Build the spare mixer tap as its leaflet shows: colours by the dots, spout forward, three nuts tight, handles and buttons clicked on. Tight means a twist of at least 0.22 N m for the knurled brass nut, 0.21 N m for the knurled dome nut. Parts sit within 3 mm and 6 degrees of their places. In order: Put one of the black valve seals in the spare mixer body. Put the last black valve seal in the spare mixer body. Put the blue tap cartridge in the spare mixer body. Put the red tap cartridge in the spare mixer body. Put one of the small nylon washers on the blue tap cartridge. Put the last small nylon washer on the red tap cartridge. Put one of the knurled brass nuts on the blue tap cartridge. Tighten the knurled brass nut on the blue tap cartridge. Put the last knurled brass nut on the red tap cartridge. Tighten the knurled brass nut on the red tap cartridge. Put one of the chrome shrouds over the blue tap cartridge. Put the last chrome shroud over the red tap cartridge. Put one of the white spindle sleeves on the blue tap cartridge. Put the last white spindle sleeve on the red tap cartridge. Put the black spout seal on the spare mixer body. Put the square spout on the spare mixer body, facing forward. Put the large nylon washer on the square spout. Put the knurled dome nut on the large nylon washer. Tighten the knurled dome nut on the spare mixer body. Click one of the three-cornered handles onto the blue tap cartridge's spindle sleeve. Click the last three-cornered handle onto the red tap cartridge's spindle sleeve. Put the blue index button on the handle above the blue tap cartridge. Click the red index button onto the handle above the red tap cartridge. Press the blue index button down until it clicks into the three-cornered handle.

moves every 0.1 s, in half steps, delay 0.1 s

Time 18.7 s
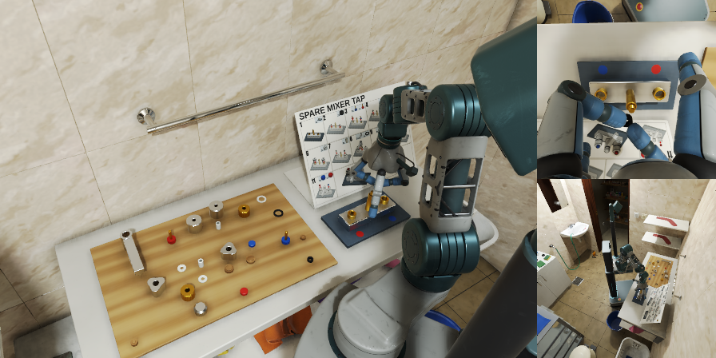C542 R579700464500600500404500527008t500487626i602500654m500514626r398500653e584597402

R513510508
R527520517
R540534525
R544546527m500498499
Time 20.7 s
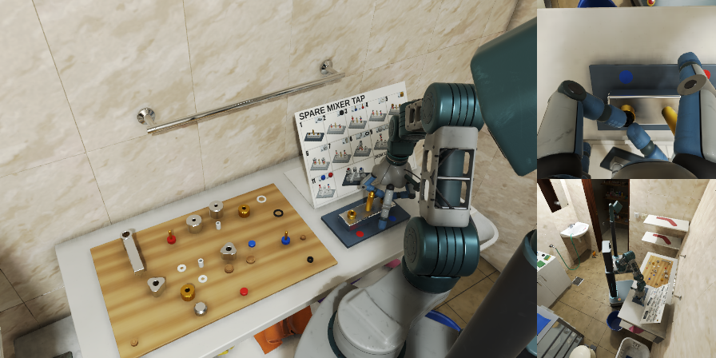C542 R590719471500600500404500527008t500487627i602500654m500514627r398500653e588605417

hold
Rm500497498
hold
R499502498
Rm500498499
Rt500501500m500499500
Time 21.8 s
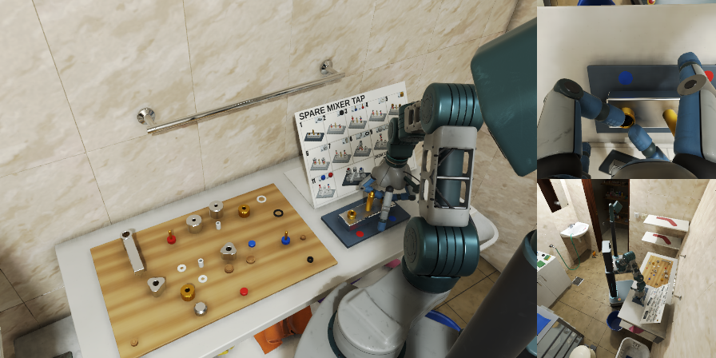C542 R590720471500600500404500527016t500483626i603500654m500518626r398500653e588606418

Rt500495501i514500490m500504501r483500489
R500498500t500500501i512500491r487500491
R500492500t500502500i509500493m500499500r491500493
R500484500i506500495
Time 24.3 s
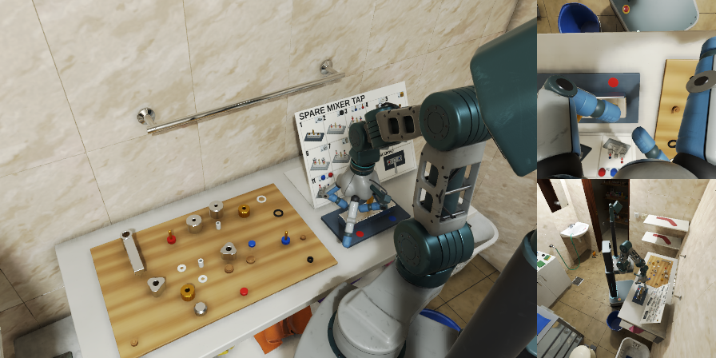C542 R558707445501600501404500527027t500477627i624500638m500523627r376500639e579594394

R422524438e486508498
R427524437e476508500
R430526445e473508500
R443528455
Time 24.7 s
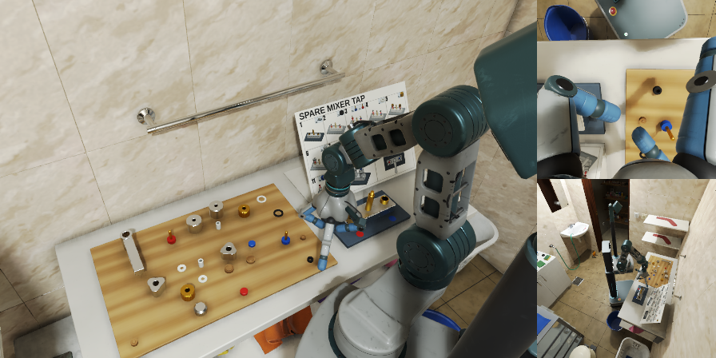C542 R542712431501600501404500527027t500477627i624500638m500523627r376500639e574595393

R459528461
R472530478
R486528491
R496516495
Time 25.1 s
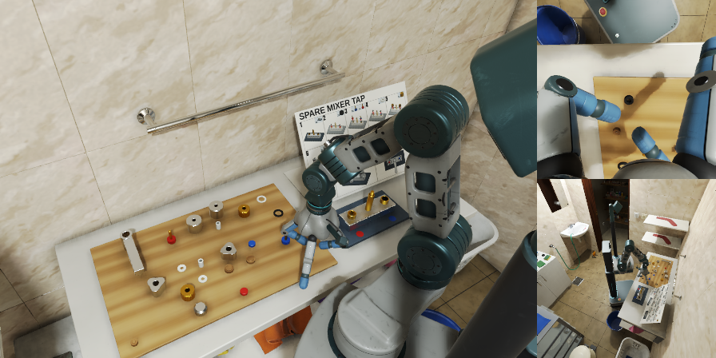C542 R532718423501600500404500527027t500477627i624500638m500523627r376500639e568597395

hold
hold
hold
R500508500
R500518500e491510504
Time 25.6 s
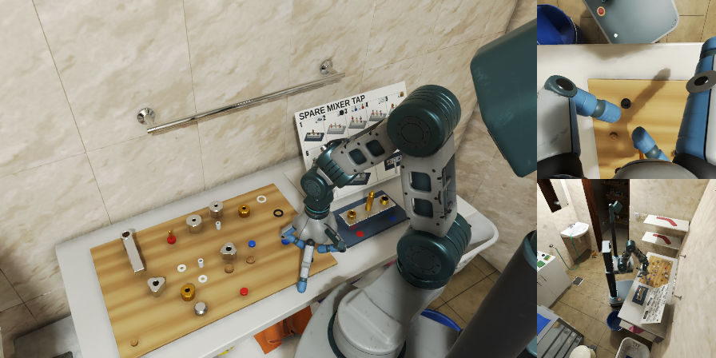C542 R531720423500600500404500527027t500477627i624500638m500523627r376500639e566598396

R498522501e488512507
R500522500e488514507
R500522500
R500524500
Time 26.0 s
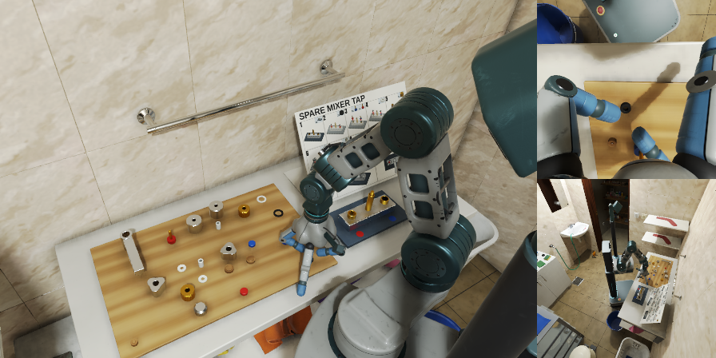C542 R531725423500600500404500527027t500477627i624500638m500523627r376500639e563600397

R500524500
R500524500
R502520499
R500516500
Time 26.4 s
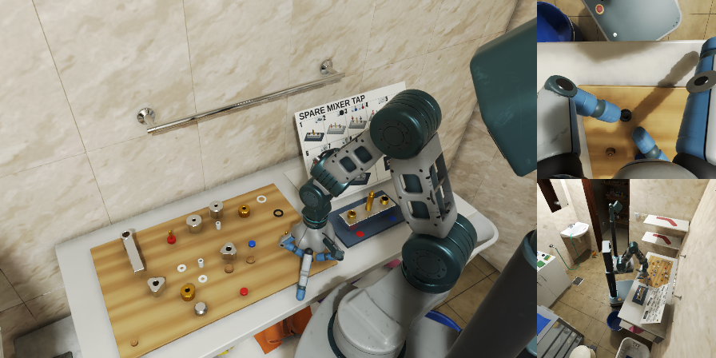C542 R531730423500600500404500527027t500477627i624500638m500523627r376500639e560602400

hold
hold
hold
hold
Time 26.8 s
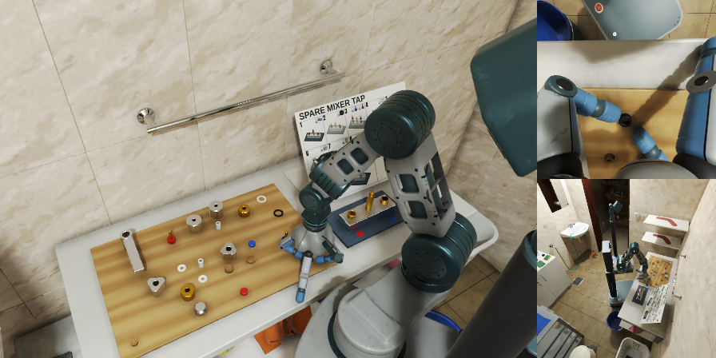C542 R531732423500600500404500527027t500477627i624500638m500523627r376500638e558603401

Rt500505500m500495500
hold
Rt500505500m500495500
Rt500505500m500495500
Rt500505500m500495500
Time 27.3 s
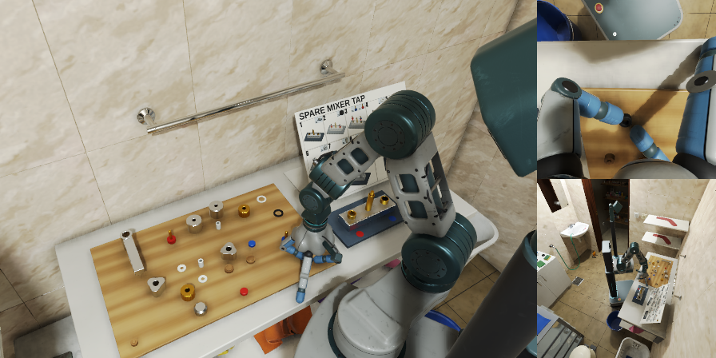C542 R531732423500600500404500527018t500482627i624500638m500519627r376500638e558603401

Rt500505500m500495500
Rt500500499m500500499
Rt500501499i499500501m500498498r501500501
Rt500501498i495500504m500497497r505500504
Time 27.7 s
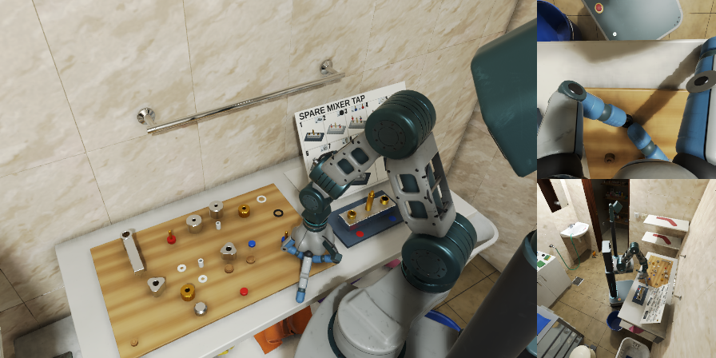C542 R531732423500600500404500527011t500486627i624500638m500516628r376500638e559603401

Ri493500506r507500506
Rt500502499i493500506r507500506
Ri493500505r507500505
Ri493500505m500498499r507500505
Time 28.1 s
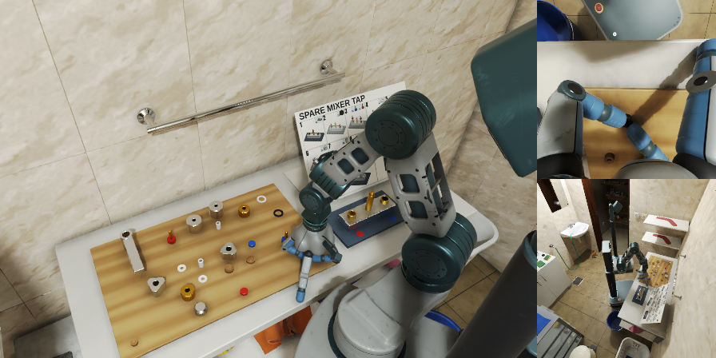C542 R531731423500600500404500527009t500486627i621500641m500514626r380500641e559603401

Ri493500505r507500505
Ri493500505r507500505
R500502500
R500496500
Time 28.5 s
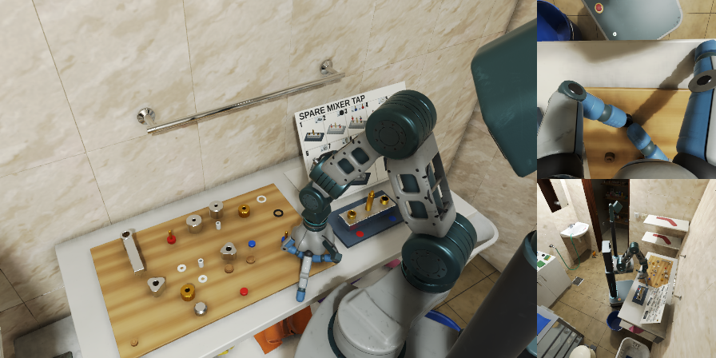C542 R531731423500600500404500527009t500487627i619500642m500514627r381500643e559603401

R500492500i493500505r507500505
R500490500i493500505r507500505
R500490500t500502499i493500505r507500505
R500488500i494500504r507500504
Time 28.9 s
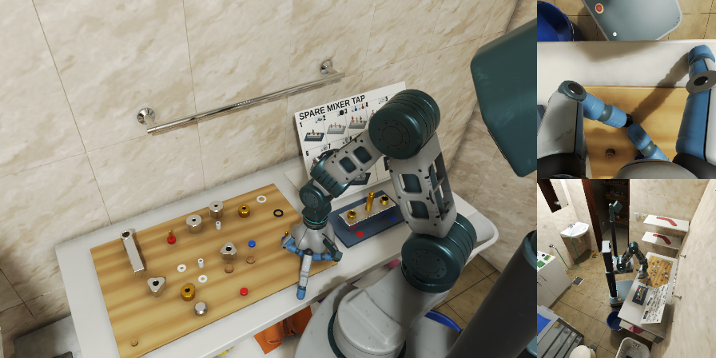C542 R531729423500600500404500527009t500487627i612500647m500514627r388500648e560602400

R500482500i494500504r507500504
R500476500i494500504m500497498r506500504
R500472500
R498470501
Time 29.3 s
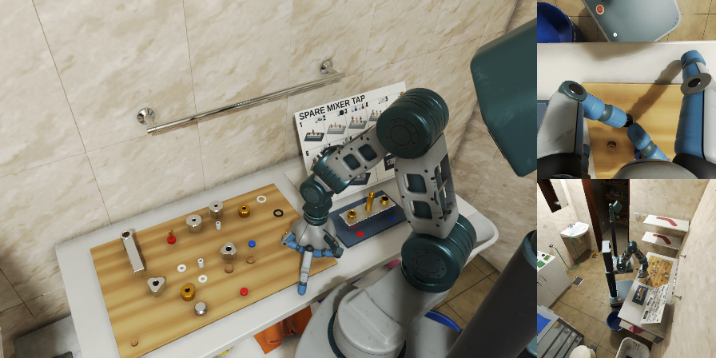C542 R531725423500600500404500527008t500487627i605500652m500514627r396500653e562600398

R500476500
R500488500
hold
hold
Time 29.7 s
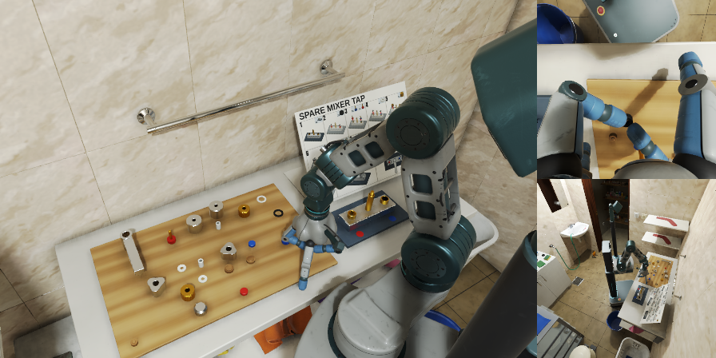C542 R531721423500600500404500527008t500487627i603500653m500514627r397500654e566598396

hold
R513496515
R530490530
R547484547
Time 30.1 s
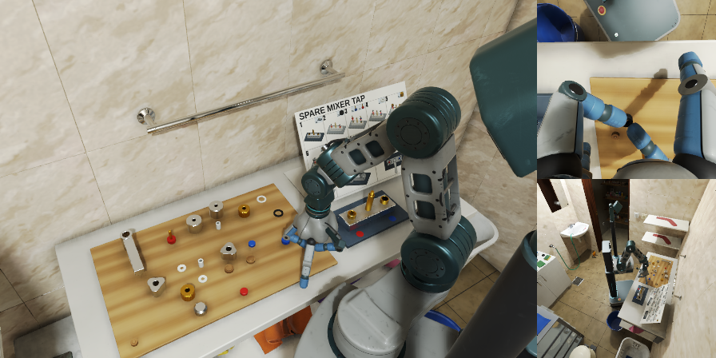C542 R533721425500600500404500527008t500487627i603500653m500514627r397500654e566598396

R558482559
R567478568
R573476573
R573476573
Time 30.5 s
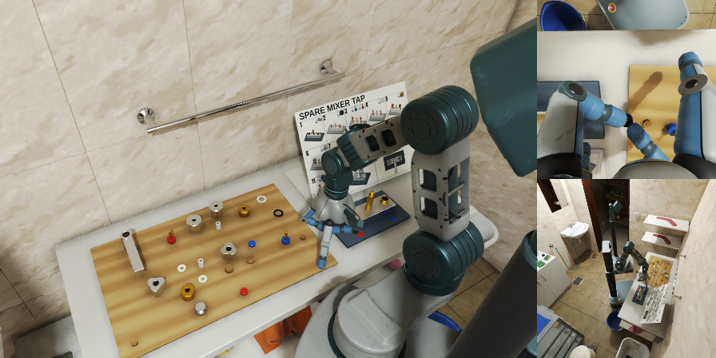C542 R546716438500600500404500526008t500487627i603500653m500514627r397500654e573598397

R569480571e528510514
R560488562
R550498548
R531512532
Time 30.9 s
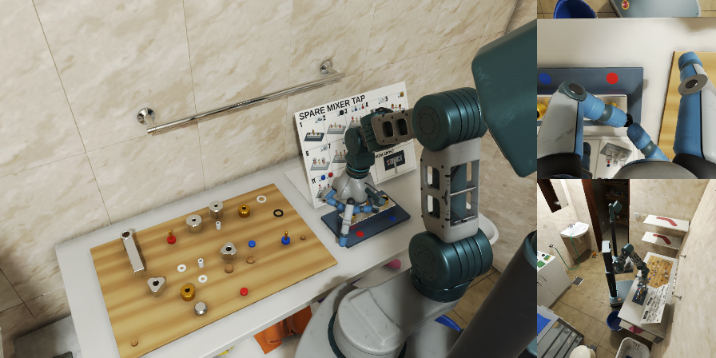C542 R560713452500600500404500527008t500487627i603500653m500514627r397500654e579600401

R516520518
R506516508
hold
hold
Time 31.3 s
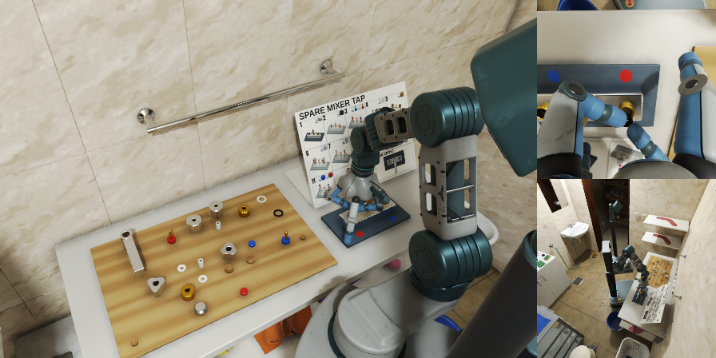C542 R563716455500600500404500527008t500487627i603500653m500514627r397500654e579601405

hold
R500502500
R500506500
R500508500
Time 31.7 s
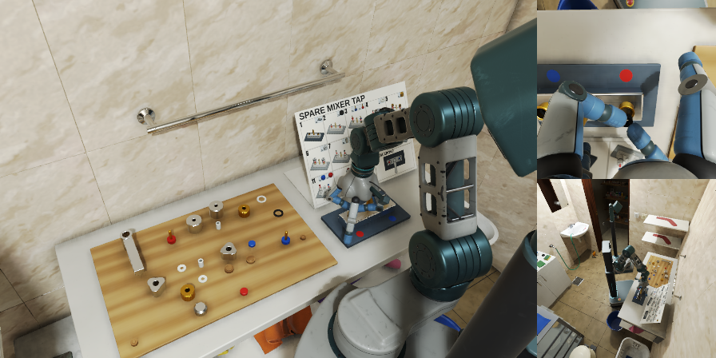C542 R563716455500600500404500527008t500487627i603500653m500514627r397500654e579601405

R500508500
R500510500
R500512500
R500512500
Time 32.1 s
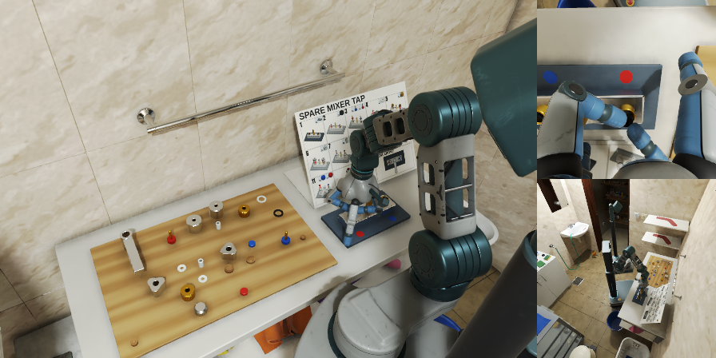C542 R563718455500600500404500527008t500487627i603500653m500514627r397500654e579602406

R499512498
hold
R500502500
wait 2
Rt500501499m500498499
Rt500499500m500500499
Rt500498500m500502500
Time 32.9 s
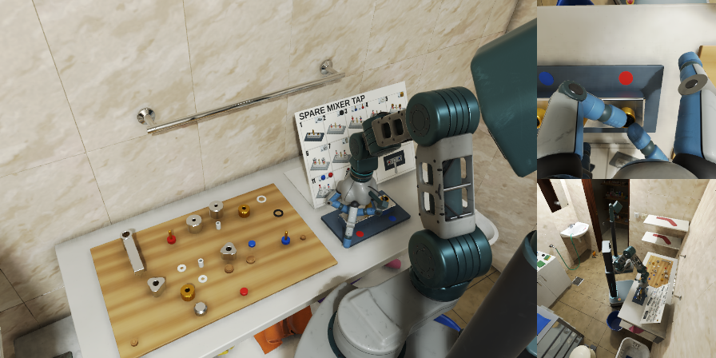C542 R563720455500600500404500527008t500487627i603500653m500514627r397500654e578603408

R500502500t500495500m500505500
Rt500490501i506500496m500510501r494500496
Rt500490501i513500491m500510501r487500491
Ri514500490m500506501r486500490
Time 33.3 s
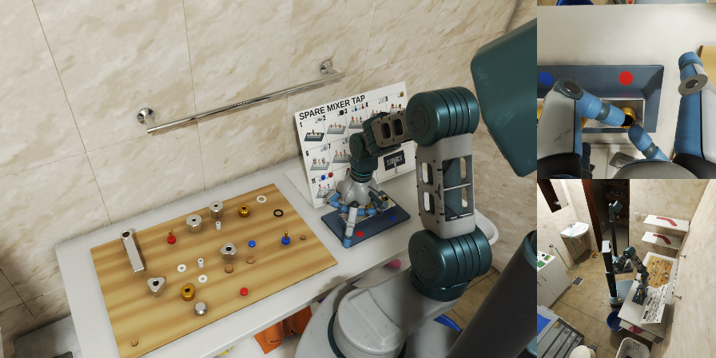C542 R563720455500600500404500527018t500482627i604500653m500519627r396500653e578603408

Rt500499500i513500490m500501500r486500490
R500496500i510500493m500499500r490500492
R500488500
R500480500i504500497r497500497
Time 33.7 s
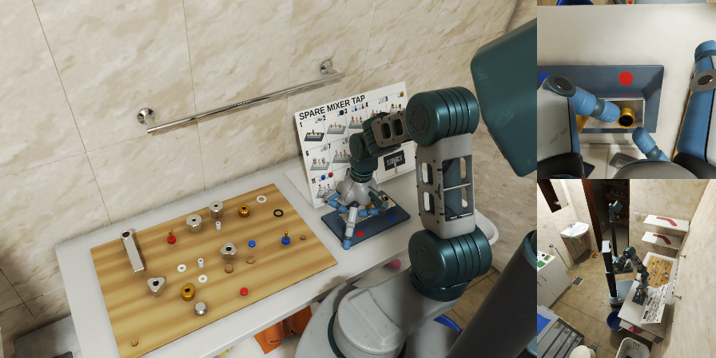C542 R563720455500600500404500527029t500476627i620500641m500524627r380500641e578603408

R500476500r498500498
R500474500
R500474500
R500480500
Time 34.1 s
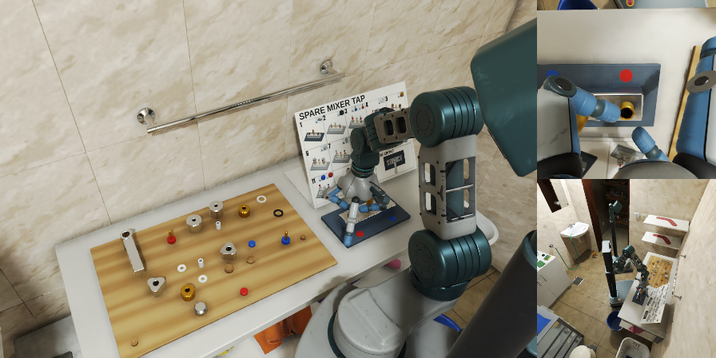C542 R563715455500600500404500527028t500477627i624500638m500523627r376500638e579601405

R498490501
hold
R500500500
hold
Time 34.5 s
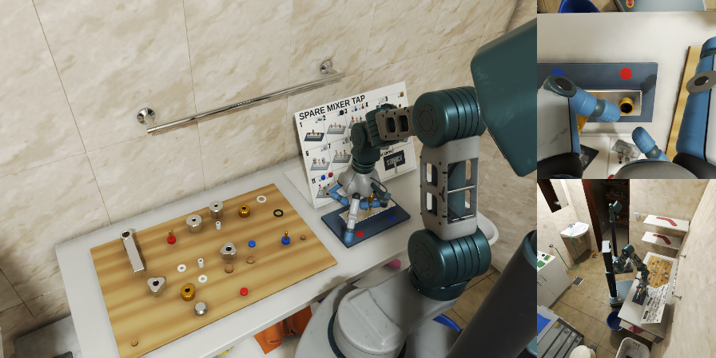C542 R563713455500600500404500527028t500477627i624500638m500523627r376500638e580600403

Rt500498504i499500501m500502504r501500501
Rt500485519i492500506m500515519r508500507
Rt500463530i481500514m500541531r519500514
Rt500442525i474500517m500557526r526500517
Rt500451510i477500513m500550512r523500513
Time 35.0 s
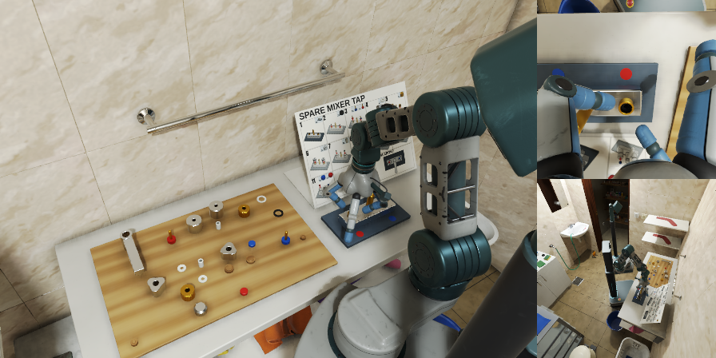C542 R563713455500600500404500527060t500459648i616500645m500539646r384500644e580600403

Rt500472500i486500507
Rt500487498m500517498
Rt500494499m500509498
Rt500497499
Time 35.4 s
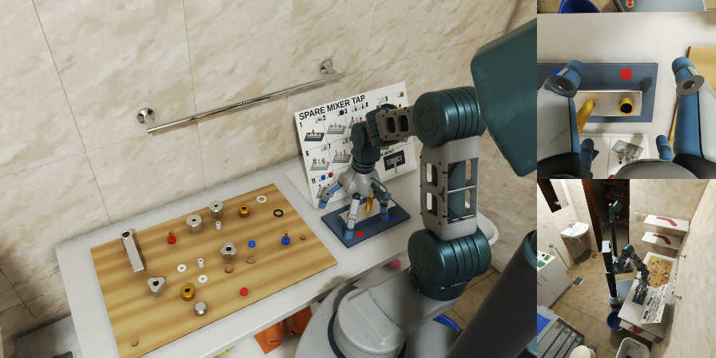C542 R563713455500600500404500527160t500409658i595500657m500589659r406500657e580600403

R494492499t500512499i487500500m500490499r513500500
R486478495
R466472488t500510500i489500500m500489500r511500500
R444478477t500511500i490500500m500489500r511500500
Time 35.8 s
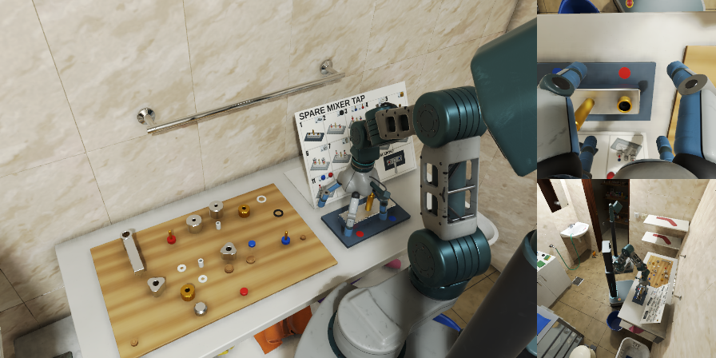C542 R562711455500600500404500527149t500417658i585500658m500585658r416500658e580599402

R423486472t500512500i489500500m500489500r512500500
R409494467t500511500i489500500m500489500r511500500
R404496463t500511500i489500500m500489500r511500500
R403496462t500511500i489500500m500489500r511500500
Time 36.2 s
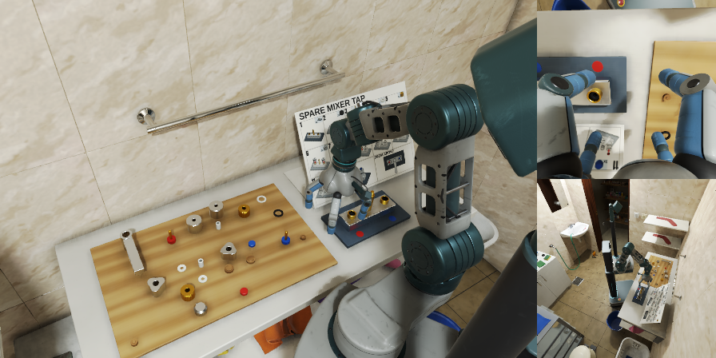C542 R547707449500600500404500527123t500430658i572500658m500572658r429500658e575598400

R404496463t500511500i489500500m500489500r511500500e464506504
R409498467t500511500i489500500m500489500r511500500e460508507
R420504469t500512500i489500500m500489500r512500500e461506508
R434510474t500512500i489500500m500488500r512500500e463508510
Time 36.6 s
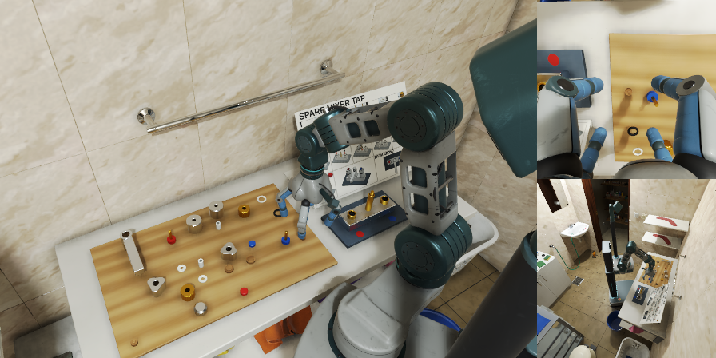C542 R527707442501600500404500527097t500444658i560500658m500559658r441500658e567598400

R451518484t500512500i488500500m500488500r512500500
R473522490t500513500i488500500m500488500r513500500
R488520497t500513500i487500500m500487500r513500500
Rt500512500i487500500m500487500r513500500
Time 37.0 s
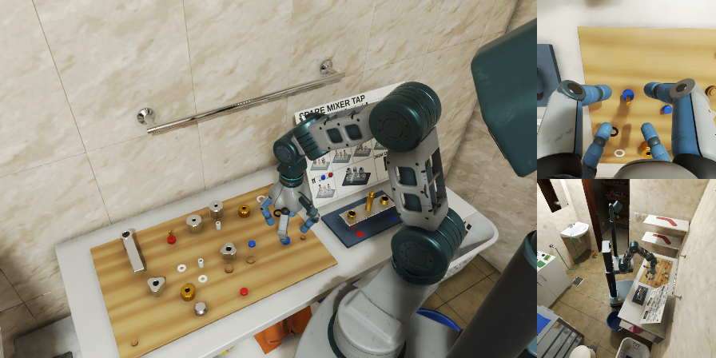C542 R516710438500600500404500527067t500460658i546500658m500546658r456500658e560600402

R500502500t500506500i486500500m500487500r511500500
Rt500504499i493500499m500494499r506500499
Ri498500499r502500499
R500504500t500505498i494500497m500493497r507500497
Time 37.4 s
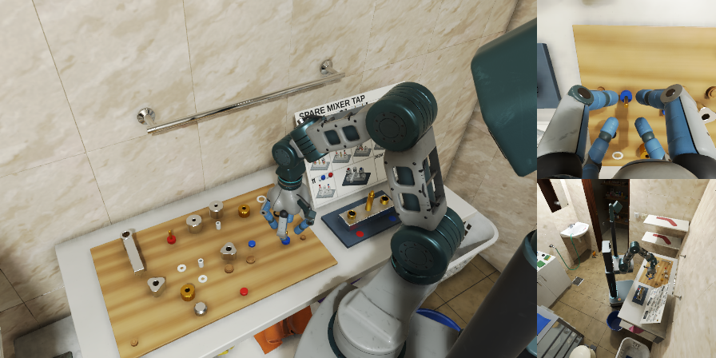C542 R515711438500600500404500527042t500471658i531500658m500531658r469500658e559600403

R500514500t500502499i495500499m500496499r504500499
R501524502t500505498i489500497m500490497r509500497
R501526502t500508497i486500495m500486495r513500495
R502526499t500508497i487500495m500487495r513500495
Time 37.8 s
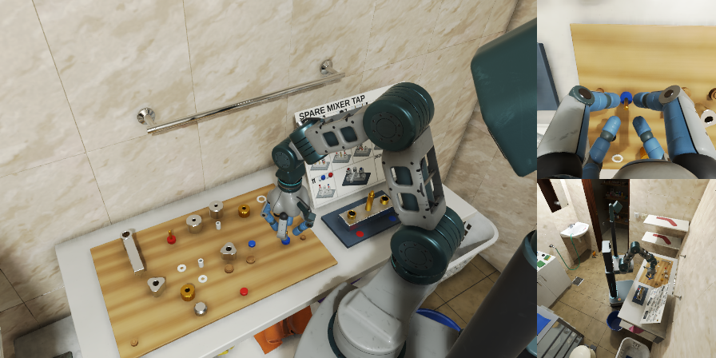C542 R515714438500600500404500527032t500475656i525500656m500526656r475500656e557601404

R500528500t500494502i508500503m500507503r493500503
R500528500t500491504r488500505
R500530500
R500526500m500505502
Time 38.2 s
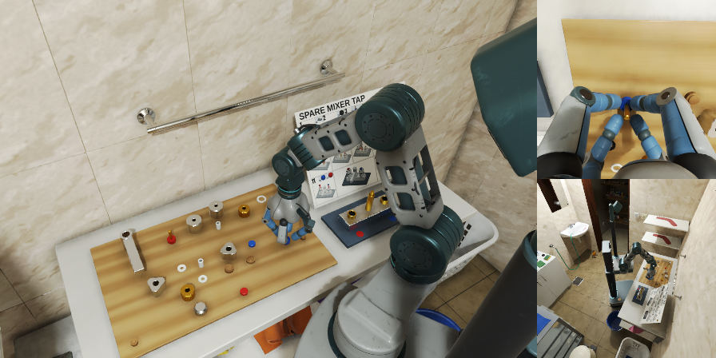C542 R516720438500600500404500527030t500474656i523500656m500523656r477500655e555603406

R500520500
R500512500
hold
hold
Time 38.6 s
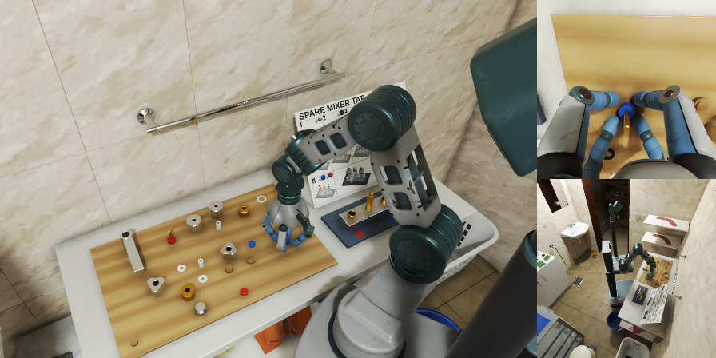C542 R516725438500600500404500527037t500472658i528500657m500528657r472500657e552605408

hold
Rt500505500i496500500m500495500r504500500
hold
Rt500505500i496500500m500495500r504500500
Rt500505500i496500500m500495500r504500500
